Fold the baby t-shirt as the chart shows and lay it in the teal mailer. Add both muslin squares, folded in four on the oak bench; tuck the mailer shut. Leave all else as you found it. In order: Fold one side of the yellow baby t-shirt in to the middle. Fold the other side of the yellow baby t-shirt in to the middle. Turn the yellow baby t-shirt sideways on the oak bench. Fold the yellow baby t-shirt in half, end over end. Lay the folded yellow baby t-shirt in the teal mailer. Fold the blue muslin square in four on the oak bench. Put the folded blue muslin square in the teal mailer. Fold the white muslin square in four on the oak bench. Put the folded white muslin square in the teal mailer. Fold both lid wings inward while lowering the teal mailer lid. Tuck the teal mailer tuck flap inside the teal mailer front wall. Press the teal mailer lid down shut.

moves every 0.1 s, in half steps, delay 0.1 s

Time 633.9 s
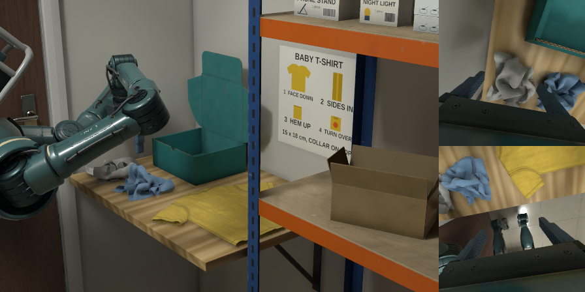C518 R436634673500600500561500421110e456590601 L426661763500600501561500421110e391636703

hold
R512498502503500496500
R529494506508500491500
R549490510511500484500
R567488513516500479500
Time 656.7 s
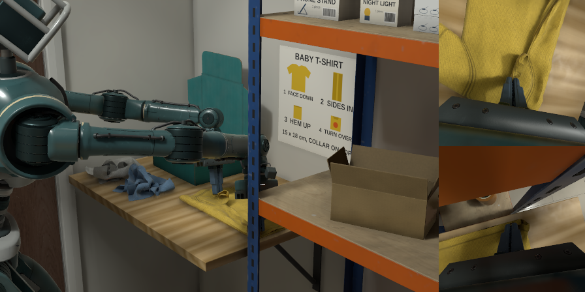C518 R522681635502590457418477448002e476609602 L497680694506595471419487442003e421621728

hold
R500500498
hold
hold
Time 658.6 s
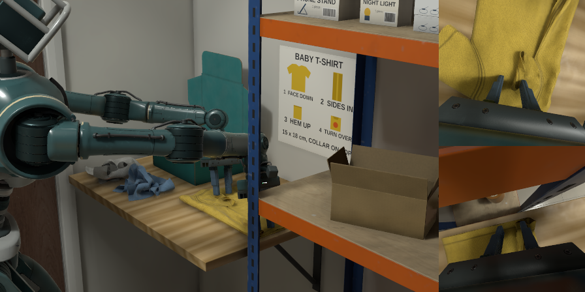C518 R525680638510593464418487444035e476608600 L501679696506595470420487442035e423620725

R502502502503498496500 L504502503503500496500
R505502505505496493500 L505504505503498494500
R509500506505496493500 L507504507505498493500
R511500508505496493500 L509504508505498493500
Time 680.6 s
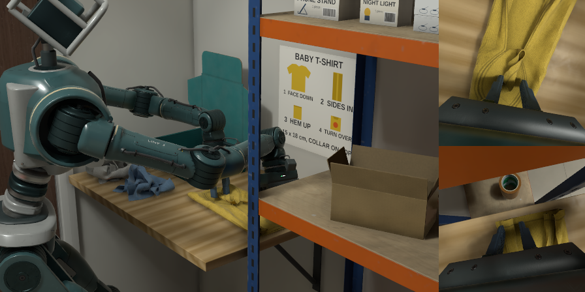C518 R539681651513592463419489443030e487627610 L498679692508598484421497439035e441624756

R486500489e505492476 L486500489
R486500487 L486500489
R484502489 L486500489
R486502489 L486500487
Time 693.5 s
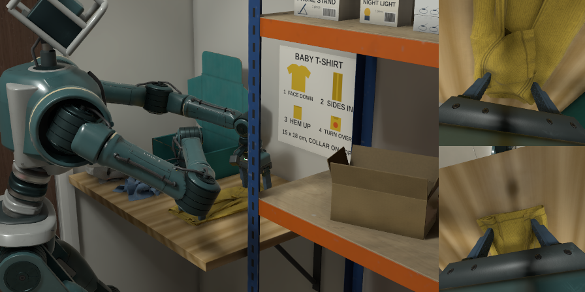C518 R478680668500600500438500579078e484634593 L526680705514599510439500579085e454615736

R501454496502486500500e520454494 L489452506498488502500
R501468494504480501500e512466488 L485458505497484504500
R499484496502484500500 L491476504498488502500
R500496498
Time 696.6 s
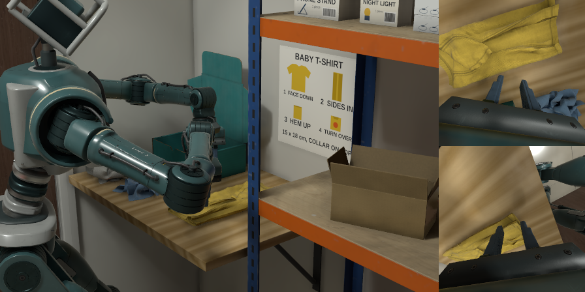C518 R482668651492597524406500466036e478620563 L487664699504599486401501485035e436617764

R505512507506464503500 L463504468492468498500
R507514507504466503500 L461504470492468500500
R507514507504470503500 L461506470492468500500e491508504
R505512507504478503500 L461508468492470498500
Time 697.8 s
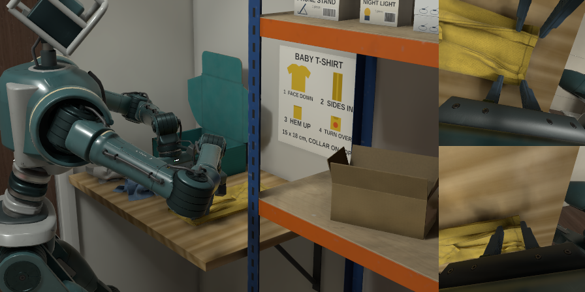C518 R483677656482596524421500439036e480625569 L468677678514597481421500439035e435630759

hold
hold
R500500500
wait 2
L502498502
hold
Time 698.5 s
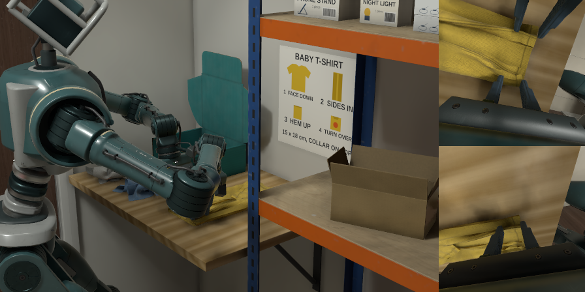C518 R483677656482596524421501439036e480625569 L468677678514597481421500439035e435630759

hold
hold
R500504500 L500504498
R502510500 L501512496
R504516501 L501518496
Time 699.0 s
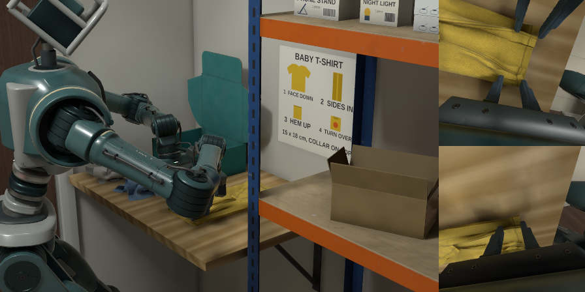C518 R483678656482596524421501439036e480626569 L468678677514597481421500439035e435630759

R506518501498500500500 L501518496
R504514503 L501516496
R500510502 L500510498
R498508500 L500506500
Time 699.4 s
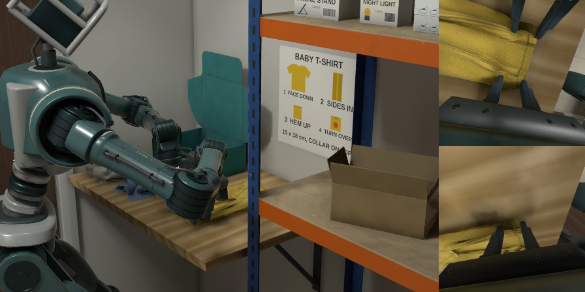C518 R483681657483596523421500439036e480627570 L468681677514597481421500439035e435632758

R500508502
R500508502 L502504500
L502504500
L502506500
L502506500500498500500
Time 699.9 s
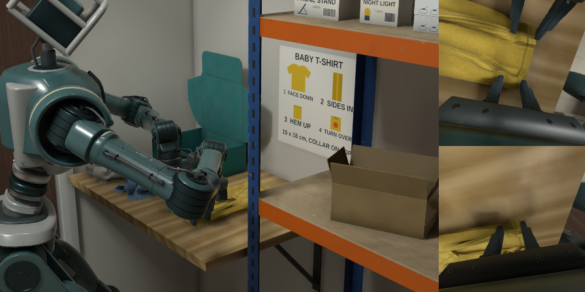C518 R483682657483596523421500439036e480627570 L469682677514597481421500439035e435632758

hold
hold
R498506500500500502493 L500506500500500500493
hold
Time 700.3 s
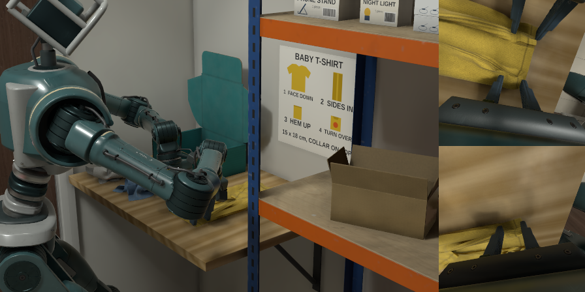C518 R483682657482596523421500439034e480627570 L469682677515597481421500439034e435632758

hold
R500508500500500500493 L502506502500500500493
hold
R498508500500500500493 L500506502500500500493
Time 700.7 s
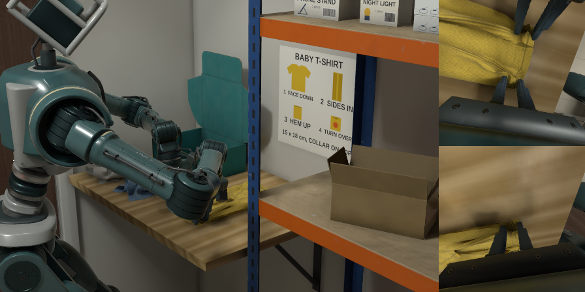C518 R483682657483596523421500439023e480627570 L469682676515597480421500439022e435632758

hold
R500508498500500502493 L502506500502500500494
hold
R498508498498500500497 L500508500500500500496
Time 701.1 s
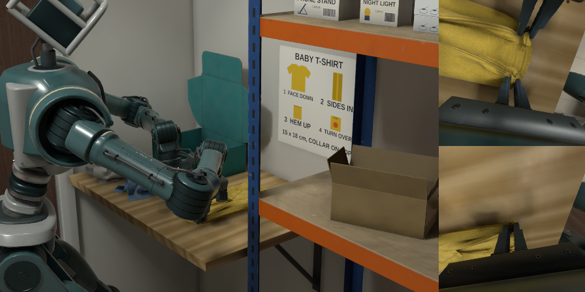C518 R483682657482596524421500439010e480627570 L469682676515597481421500439010e435632758

R498508498498500500500
R498506498500500502497 L500506502500500502497
hold
R498508500
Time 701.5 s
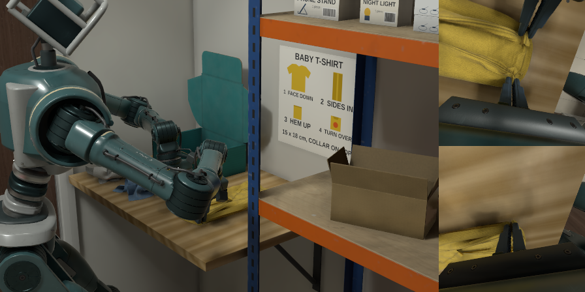C518 R483682657482595524421500439006e480627570 L469682676515597480421500439004e435632758

R498508500498500500500
R498508498
hold
L500508500
hold
hold
hold
L500506502
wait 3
L500508500
hold
hold
R500492500 L504492503502498500500
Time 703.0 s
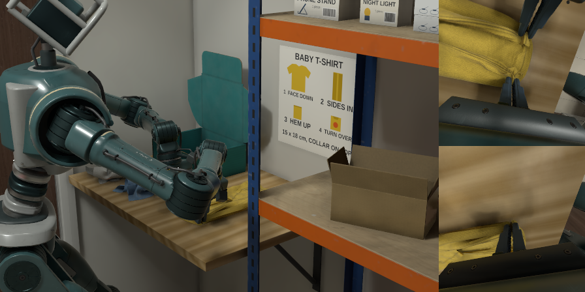C518 R483682657483596523421501439006e480627570 L469682676515597480421500439004e435632758

R504478503500500500500 L505478505502498498500
R507468505 L507468505
R509466506502502498500 L509466508502500498500
R512466511 L513466509502500498500
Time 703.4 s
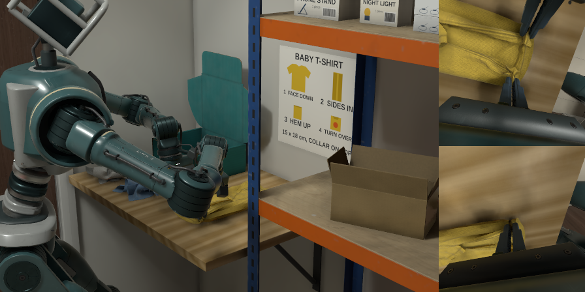C518 R485676658483596524420501440006e481625571 L470676678516597482421502438004e436629758

R516468511501500496500 L516466511502500498500
R522468514501500496500 L520466514501500496500
R525468519503502496500 L523468519501498496500
R526468521 L526470521502498498500
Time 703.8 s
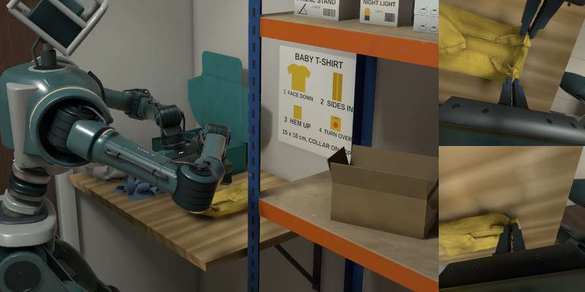C518 R488669661485596525420503440006e483622574 L474669680518597483421504438004e437625760

R532470523503500496500 L532470523502500498500
R536474525503500496500 L535472527503500496500
R539476528503502496500 L539474530503498496500
R543478531503502496500 L543478533503498496500
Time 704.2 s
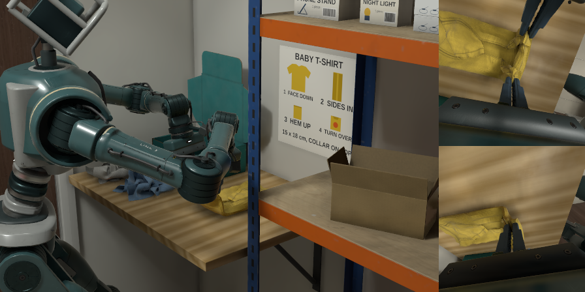C518 R496663666487596527420506441006e486620579 L481663686520597485422506438004e438621761

R546482533503500496500 L544482535503500496500
R548488534503500496500 L546486535503500496500
R550490536503502494500 L548490536503498496500
R550494536503502494500 L548494538503498494500
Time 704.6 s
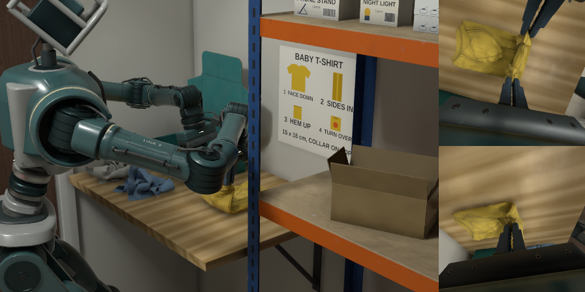C518 R506660673489595528420508441006e489618588 L491659693522597487422509437004e438618762

R550500534503502496500 L548498538503498494500
R548504534503502496500 L546504537503498496500
R546508533503502496500 L546508535505500497500
R543514531503500494500 L543512533505500497500e505494497
